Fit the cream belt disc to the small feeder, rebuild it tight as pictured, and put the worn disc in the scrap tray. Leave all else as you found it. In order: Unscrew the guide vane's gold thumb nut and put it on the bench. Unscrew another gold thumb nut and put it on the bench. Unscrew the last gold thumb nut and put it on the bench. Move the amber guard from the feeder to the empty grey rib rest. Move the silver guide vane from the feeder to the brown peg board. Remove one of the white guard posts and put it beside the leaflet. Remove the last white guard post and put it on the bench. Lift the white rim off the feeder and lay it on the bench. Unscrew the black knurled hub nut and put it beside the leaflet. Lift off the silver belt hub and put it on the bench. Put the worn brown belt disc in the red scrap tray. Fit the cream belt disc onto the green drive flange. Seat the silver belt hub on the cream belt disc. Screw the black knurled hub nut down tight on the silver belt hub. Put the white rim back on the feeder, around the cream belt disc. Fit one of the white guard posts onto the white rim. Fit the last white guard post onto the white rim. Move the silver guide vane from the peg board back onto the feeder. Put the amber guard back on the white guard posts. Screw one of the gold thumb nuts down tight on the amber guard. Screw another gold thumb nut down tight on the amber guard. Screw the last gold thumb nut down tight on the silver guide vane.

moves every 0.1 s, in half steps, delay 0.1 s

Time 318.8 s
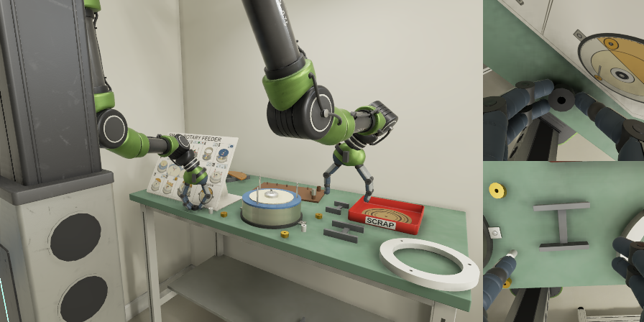C511 R577564460501600500583499444100t500441646i512558647m488558647e525501395 L454593516495600500600505498021t500519645i512482647m488480646e406512440

Lt500494498i500505498m500504499
Lt500487495i500510496m500509497
Lt500483493i500513495m500513496
L501494498t500485493
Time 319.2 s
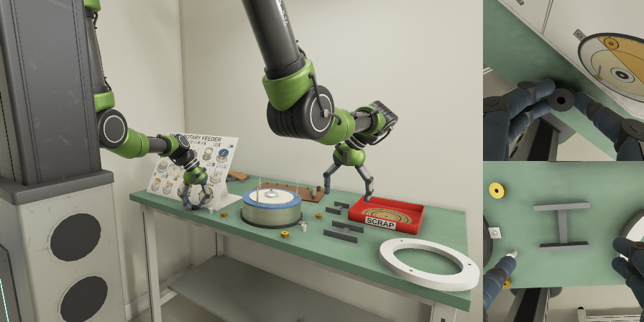C511 R577564460501600500583499444100t500441646i512558647m488558647e525501395 L454593516495600500600505498019t500517645i512483647m488481646e406512440

L501474498t500485493i500514495m500514495
L499446498t500485494
L498418499
L501398498
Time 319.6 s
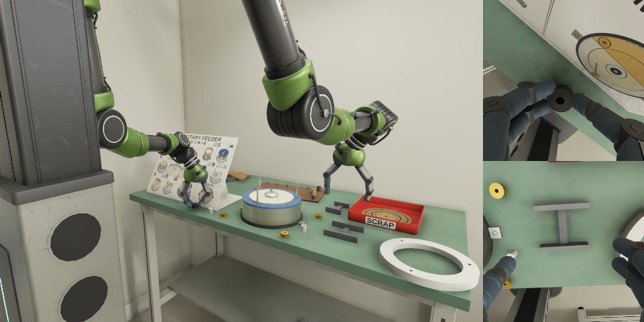C511 R577564460501600500583499444100t500441646i512558647m488558647e525501395 L454589516495600500600505498017t500516644i512483646m488481646e406512439

L514388496
L534388489
L571410479500496500500
L609436472500492500500
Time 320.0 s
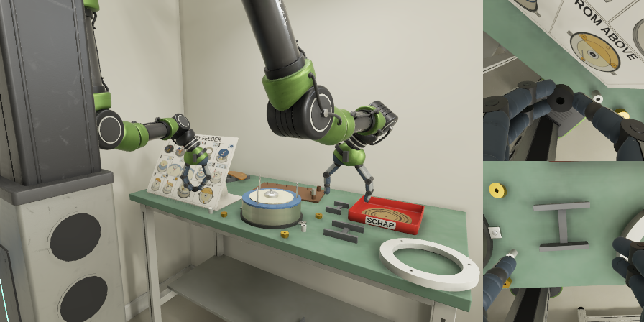C511 R577564460501600500583499444100t500441646i512558647m488558647e525501395 L456572515495600500600505498017t500516644i512483646m488481646e405512437

L638464466500490500500
L651480462500490500500
L656490459500490500500
L657492457500490500500
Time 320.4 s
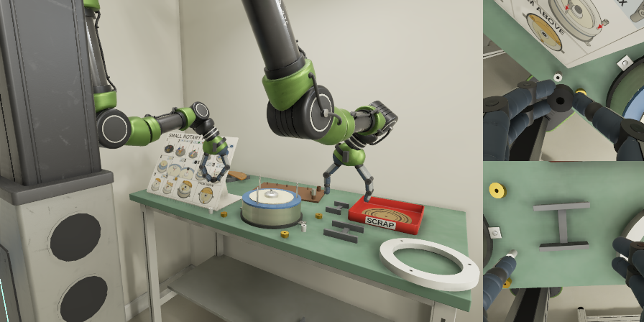C511 R577564460501600500583499444100t500441646i512558647m488558647e525501395 L476564511494600500600506503017t500516644i512484646m488481646e410511441

L657492457501490498500
L656490459501492498500
L652490460501492498500
L641494463501492498500
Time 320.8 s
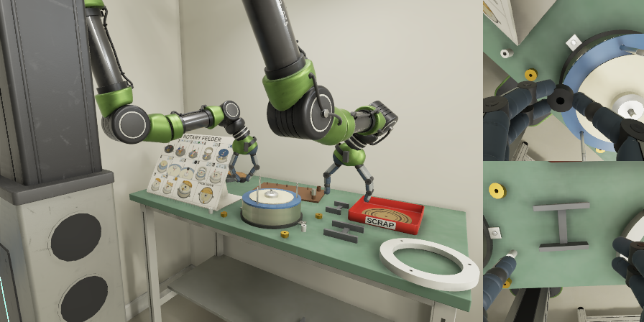C511 R577564460501600500583499444100t500441646i512558647m488558647e525501395 L503563504494600500599506508017t500516644i512484646m488481646e422509448

L607506470
L571518479499496498500
R496498499 L533524489
L512522495
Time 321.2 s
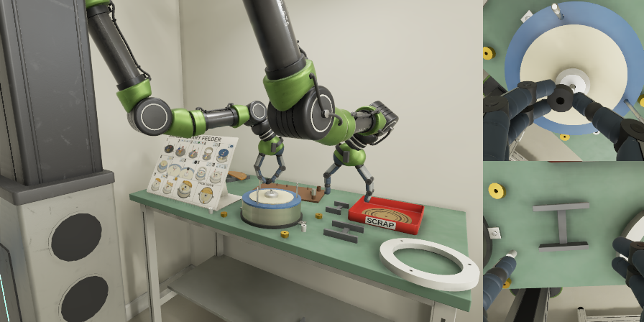C511 R577564460501600500583499444100t500441646i512558647m488558647e525501395 L523563499494600500599506512017t500516644i512484646m488481646e435504452

L498514499
hold
hold
L498500499
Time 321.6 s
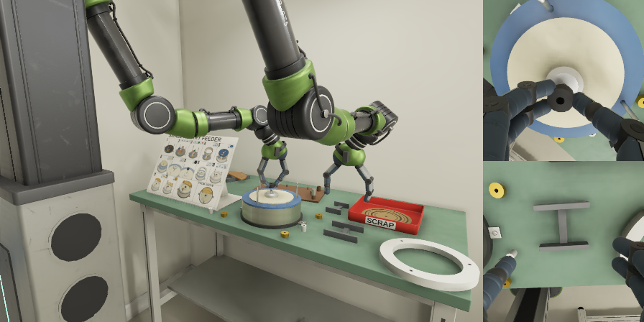C511 R577564460501600500583499444100t500441646i512558647m488558647e525501395 L525566499494600499599506512017t500516644i512484646m488481646e436504453

hold
hold
L500500500
L500504500t500486495
L500506500
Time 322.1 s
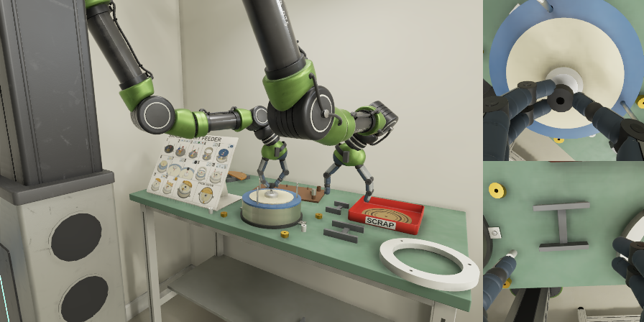C511 R577564460501600500583499444100t500441646i512558647m488558647e525501395 L525567499495600499599505512017t500516644i512484646m488481646e436504453

L500508500
L500508500
L498508499
L498506499
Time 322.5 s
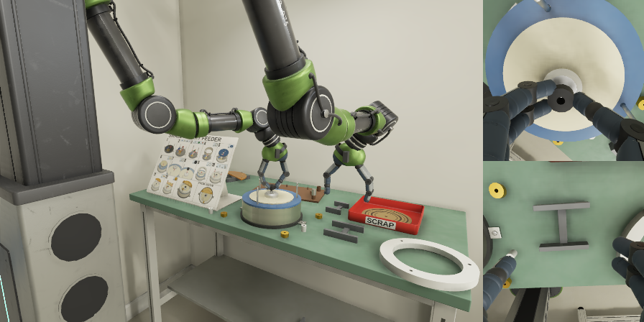C511 R577564460501600500583499444100t500441646i512558647m488558647e525501395 L526568499495600499599506512017t500517645i512484646m488481646e437504453

hold
hold
hold
hold
L496500499502494501500
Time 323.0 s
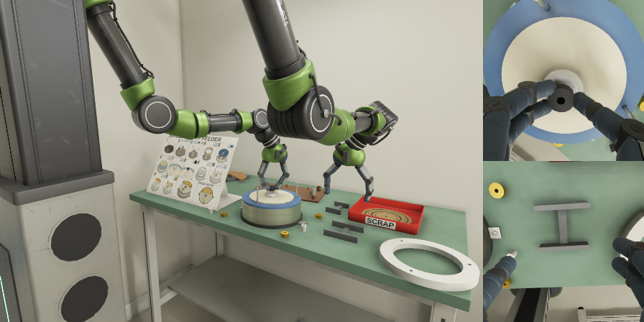C511 R577564460501600500583499444100t500441646i512558647m488558647e525501395 L526569499495600499599506512017t500517645i512484646m488482646e437503453

L496502499502492501500
L496502499500492500500
L496502499
hold
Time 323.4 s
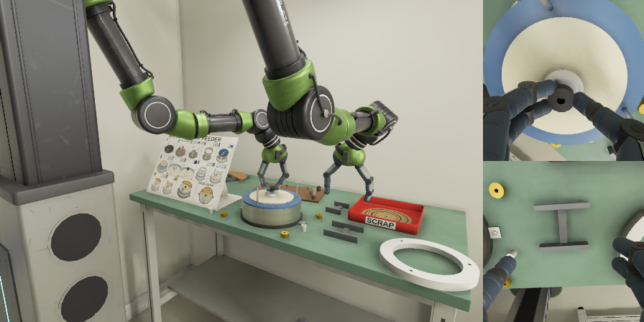C511 R577564460501600500583499444100t500441646i512558647m488558647e525501395 L525569499494600500599506516017t500517645i512484646m488482646e437504453

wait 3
L496502499
hold
hold
L496502499500522500500t500487495i500512495m500512496
L496502499500550500500t500488496i500511496m500511497
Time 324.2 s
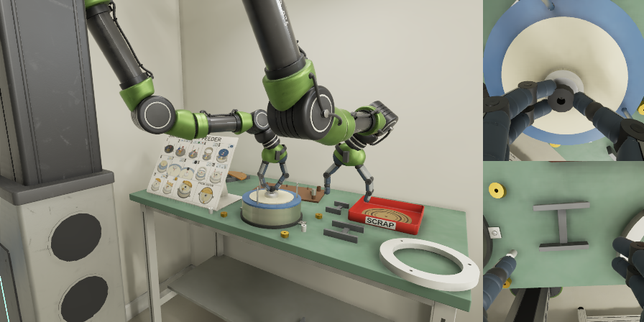C511 R577564460501600500583499444100t500441646i512558647m488558647e525501395 L525569499495600499599506516017t500517645i512484646m488482646e437504453

L494502498500588500500t500489496i500510496m500510497
L495502496500616500500t500489496
L495502496500634500500t500490496i500509497m500509497
L495502496499642498500m500508497
